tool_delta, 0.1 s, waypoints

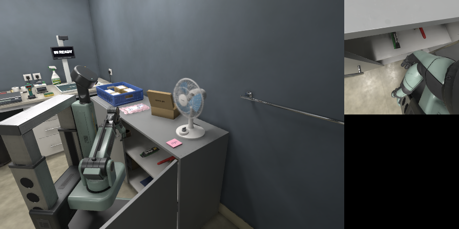R -444 744 1291, -54 82 19, 83 56 -4, 80, tips 15 0 124, 21 94 125, 4 95 125, -12 95 122. Camera 1479, 0 40 92, 100 0 0

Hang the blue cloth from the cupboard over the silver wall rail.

R496519528499500500501t500500500m500500500r500500500
